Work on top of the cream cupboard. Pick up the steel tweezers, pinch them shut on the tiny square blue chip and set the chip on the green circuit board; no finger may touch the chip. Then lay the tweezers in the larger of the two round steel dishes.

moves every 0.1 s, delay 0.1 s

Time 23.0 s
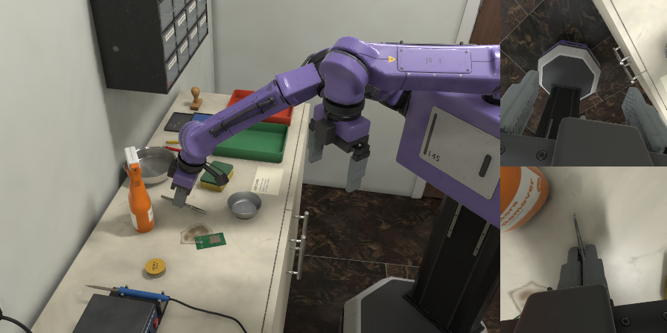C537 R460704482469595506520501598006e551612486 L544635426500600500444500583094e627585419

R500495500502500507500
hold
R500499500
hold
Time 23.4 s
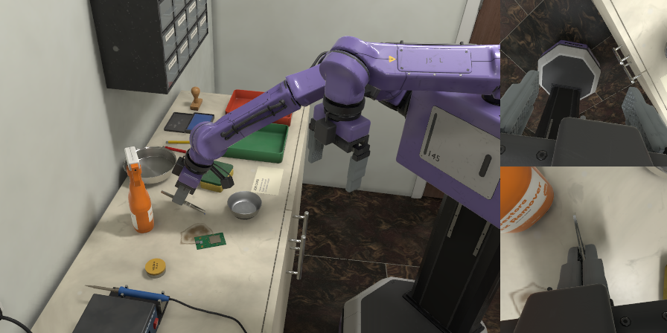C537 R460702482459591508520500598006e555610482 L544635426500600500444500583094e628585419

hold
hold
R500502499
R500504498
R500505498
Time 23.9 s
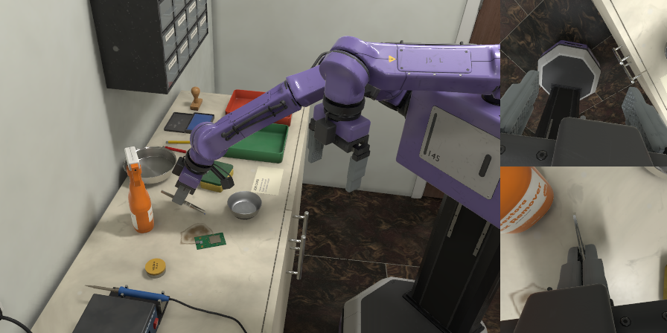C537 R460702482459591508520500598006e555610482 L544635426500600500444500583094e628585419

R500505499
hold
hold
hold
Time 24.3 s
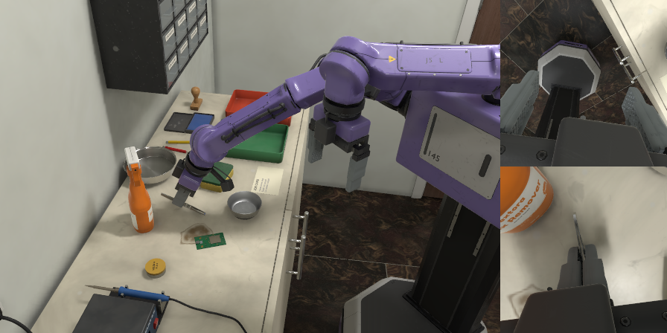C537 R460704482459591508520500598006e555611482 L544635426500600500444500583094e628585419

hold
R500500500500500500497
hold
hold
R500500500500500500504
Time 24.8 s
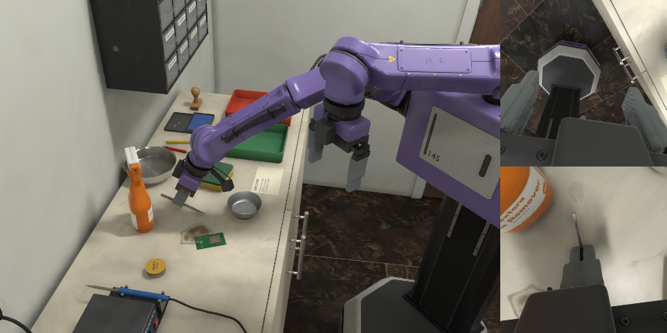C537 R460704482459591508520500598002e554612482 L544635426500600500444500583094e628585419

hold
hold
hold
hold
R500501500499500496500
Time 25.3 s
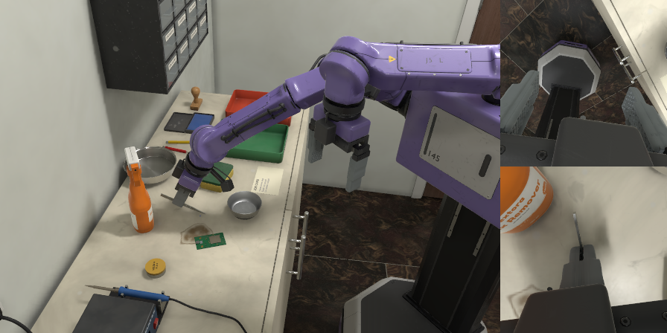C537 R459704482459591508520500598002e554612482 L544635426500600500444500583094e628585419

R499503500498500491500
R498506500497500485500
R498509501496500481500
R497510501495500479500
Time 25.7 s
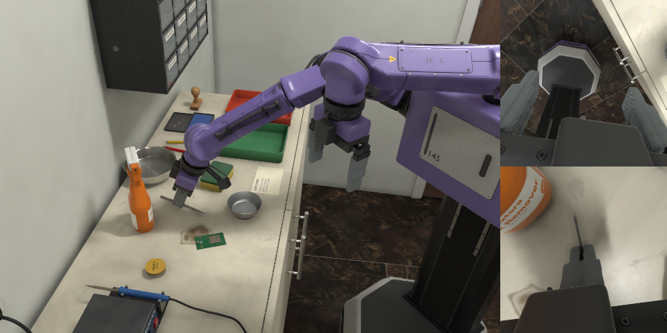C537 R459705481467594507520500598002e552613484 L544635426500600500444500583094e628585419

R498509502495500478500
R498507501496500480500
R498506502497500484500
R499507502498500489500
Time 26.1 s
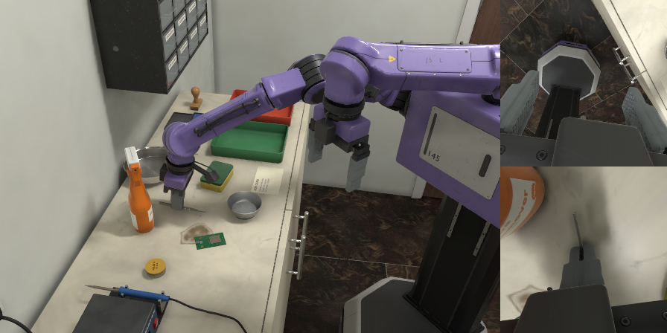C537 R459708481489599502520500598002e542620492 L544635426500600500444500583094e628585419

R499509502
R500508501499500497500
hold
hold
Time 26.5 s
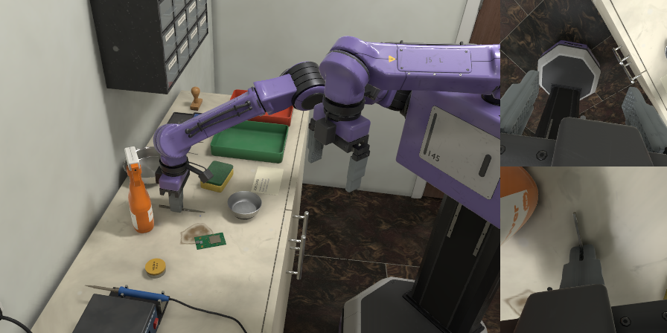C537 R458710482497600501520500598002e538627497 L544635426500600500444500583094e628585419

hold
R500501500
hold
R500501500500500500509
hold
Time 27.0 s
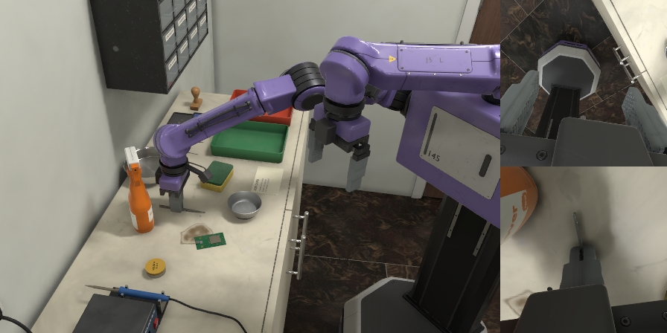C537 R458710482497600500520500598002e538627497 L544635426500600500444500583094e628585419

hold
hold
R500501500500500500497
hold
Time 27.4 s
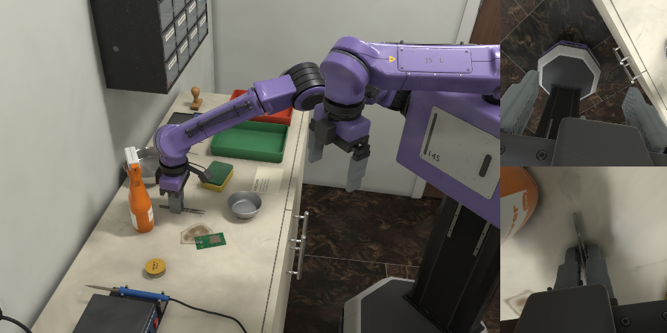C537 R458710482497600500520500598011e538627497 L544635426500600500444500583094e628585419

hold
R500500499500500500497
hold
R500500500500500500506
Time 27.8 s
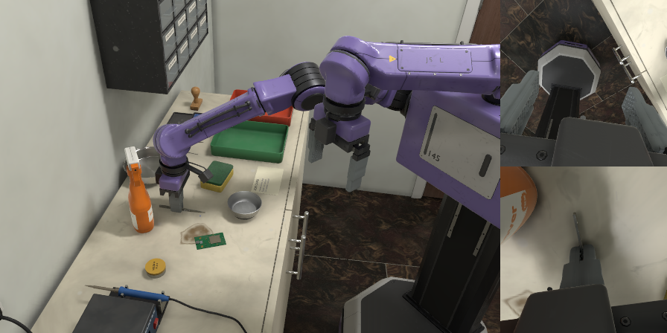C537 R458710482497600501520500598002e538627497 L544635426500600500444500583094e628585419

hold
hold
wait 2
R499496499501500503500
R499491499501500506500
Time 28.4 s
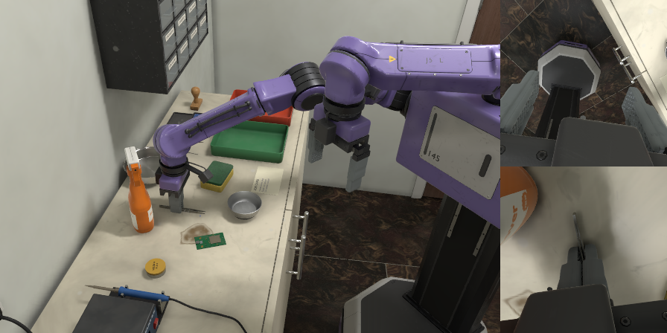C537 R458710482497600501520500598006e538627497 L544635426500600500444500583094e628585419

R499488497503501512500
R499486497503502516500
R499486497505502520500
R499486498505502522500
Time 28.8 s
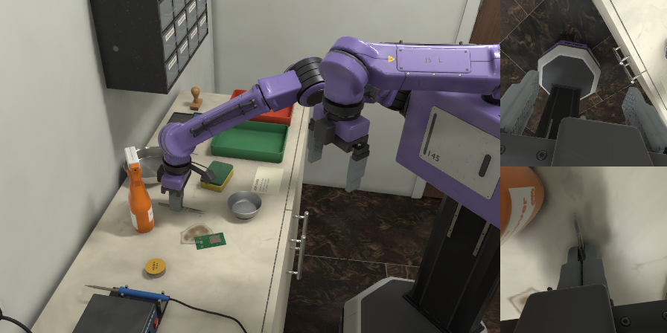C537 R458708481488599502520500598006e541621493 L544635426500600500444500583094e627585419

R499487498505502522500
R499488498505501520500
R499490499504501516500
R499492500503501512500
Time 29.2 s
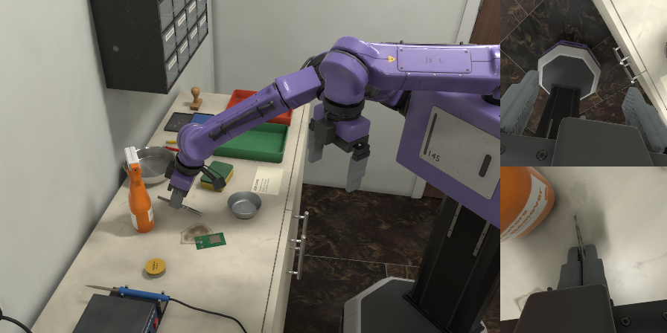C537 R458704481466594507522500597006e550614485 L544635426500600500444500583094e627585419

R500495500
R500497500501500504500
hold
hold
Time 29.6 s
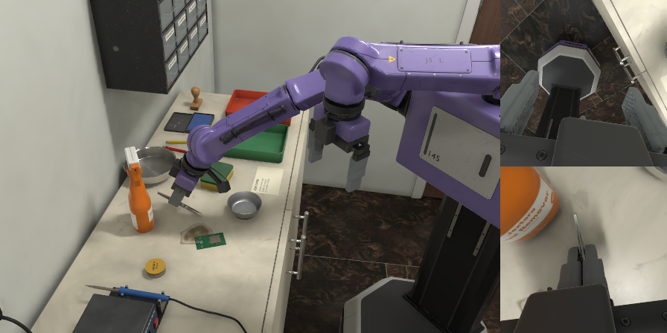C537 R457702481457590510523500597006e555612481 L544635426500600500444500583094e628585419

hold
hold
R499502500
R498504499
R497505499
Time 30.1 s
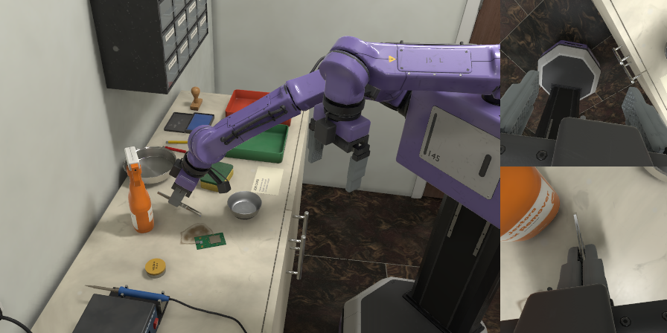C537 R457702481456589510523500597006e555612481 L544635426500600500444500583094e628585419

R498505499
R499504500
hold
hold
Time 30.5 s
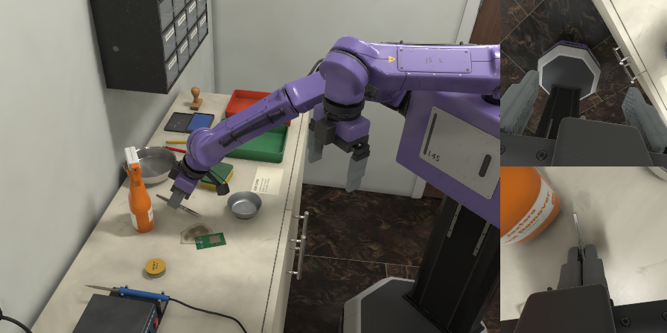C537 R457703480456589510523500597006e554614481 L544635426500600500444500583094e628585419

hold
R500500500500500500497
hold
hold
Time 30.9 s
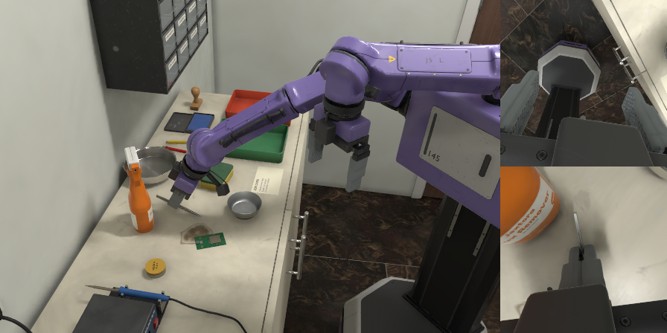C537 R457704480456589510523500597003e554614481 L544635426500600500444500583094e628585419

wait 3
R502493500499503499500
R504488500498507499500
R506488499497513497500
R509494498496518496500
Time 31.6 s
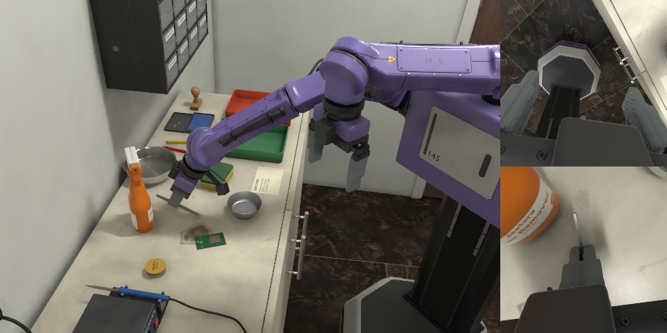C537 R457703480457590511525501597003e554613481 L544635426500600500444500583094e628585419

R510499496495521495500
R511503496495523495500
R512504497495523495500
R512504497495524495500
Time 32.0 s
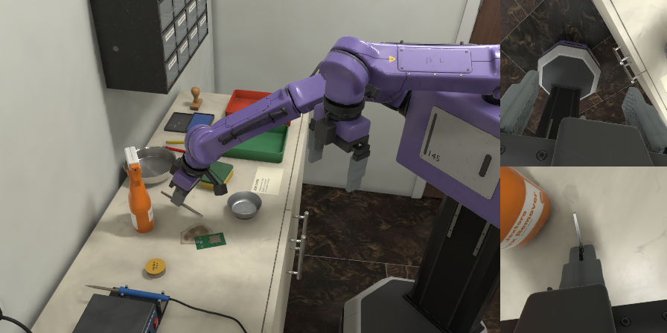C537 R460701480463592514544504590003e555614479 L544635426500600500444500583094e628585419

R512504496494524495500e499509496
R512504496494524494500
R512504495494524494500
R512504496494524494500
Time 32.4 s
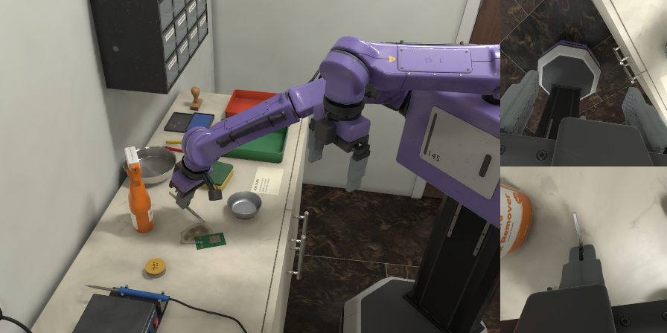C537 R463702479472595517565505576003e555617478 L544635426500600500444500583094e628585419

R512504496494524495500
R513504496494524495500
R513504495494524494500
R512503495494524494500
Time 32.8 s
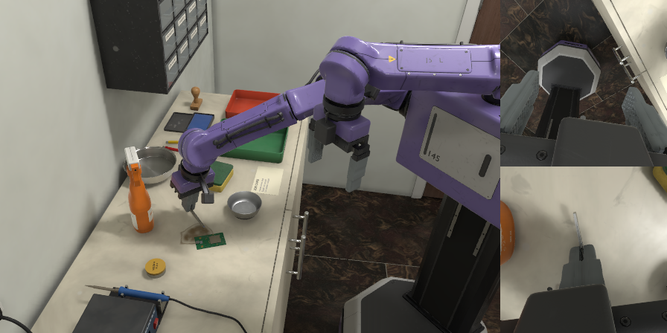C537 R467704477482597517582505557003e554619478 L544635426500600500444500583094e628585419

R512503495494524494500
R511503495494523495500
R511503495495521495500
R510504496495519496500
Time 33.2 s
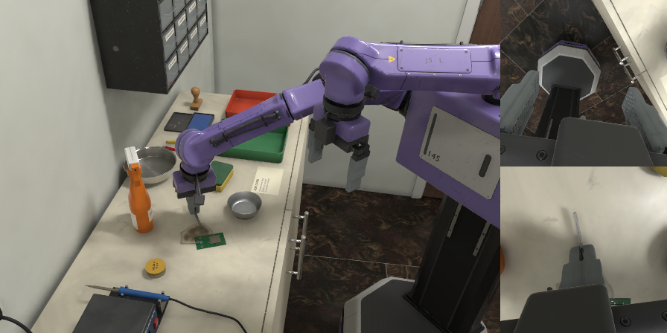C537 R470705476492599514594503534003e552619480 L544635426500600500444500583094e628585419

R507507497497514497500
R505510499498509498500
R502509499
R501506499499502499500
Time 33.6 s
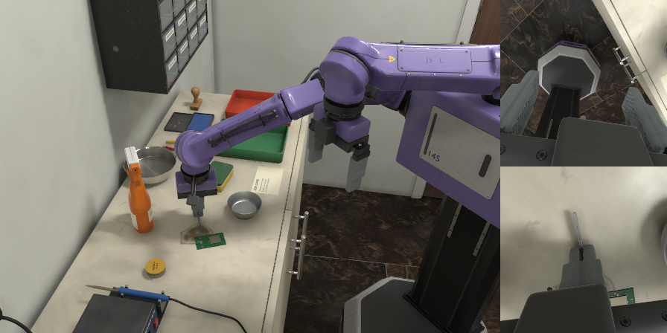C537 R473707475498599511598500518003e551620481 L544635426500600500444500583094e628585419

hold
hold
hold
R501502500
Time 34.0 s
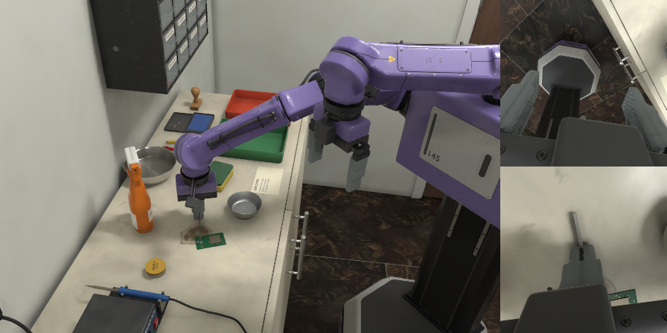C537 R473708474499599510599500516003e550621481 L544635426500600500444500583094e628585419

R501505499
R501506499
R500506499
hold
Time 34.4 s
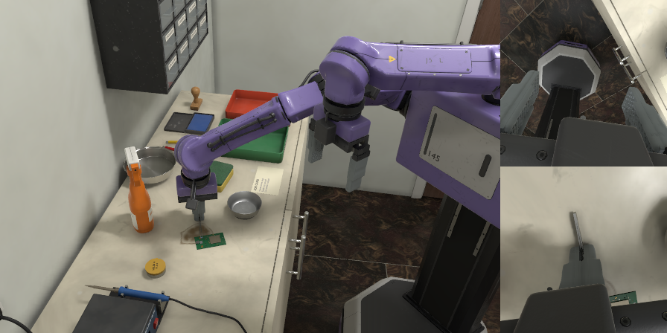C537 R473709474499599510599500516003e550621481 L544635426500600500444500583094e628585419

hold
hold
hold
R500501500500500500510
R500501500500500500508
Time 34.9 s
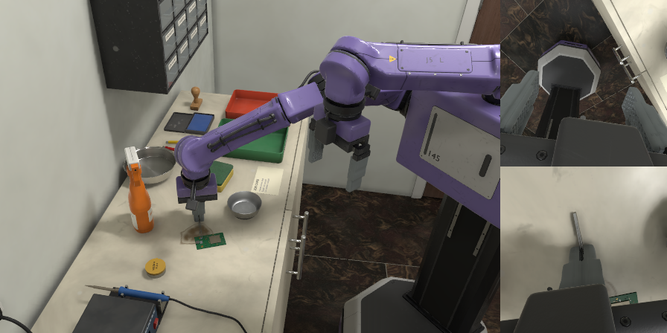C537 R473710474499600510599500516004e550621481 L544635426500600500444500583094e628585419

hold
hold
R500501500501500500496
hold
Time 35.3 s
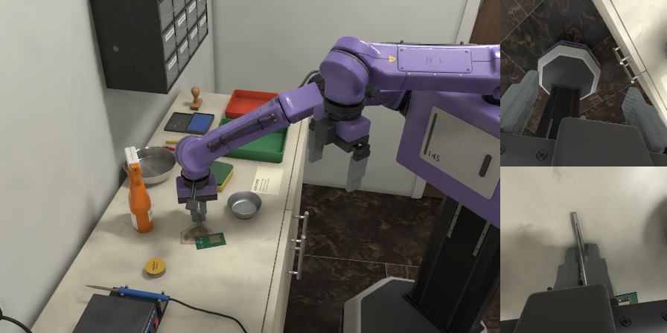C537 R473710474499600510599500516005e550621481 L544635426500600500444500583094e628585419

hold
R500501500500500500500
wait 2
R500489500
R499477501500500501500e506489498
R495466507500501503500
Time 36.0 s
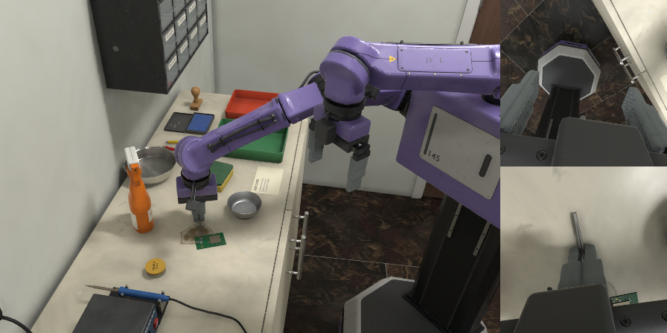C537 R473710474499599510599500516005e550621481 L544635426500600500444500583094e628585419

R489462514500502507500
R480469528500504512500
R471478539500506517500
R464487549499507521500
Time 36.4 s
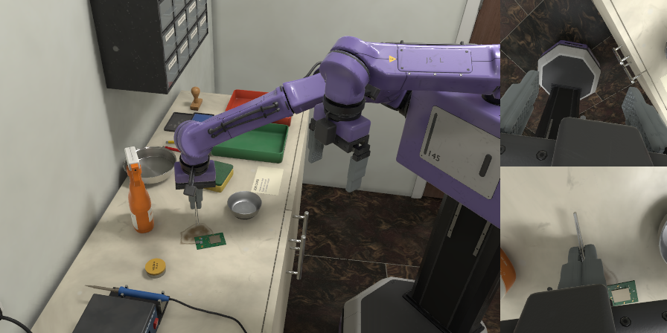C537 R471700477493599510599505514005e552616481 L544635426500600500444500583094e628585419

R461492553500507523500
R460493555500507525500e498496505
R460493556500508525500e495499506
R460493556500508525500
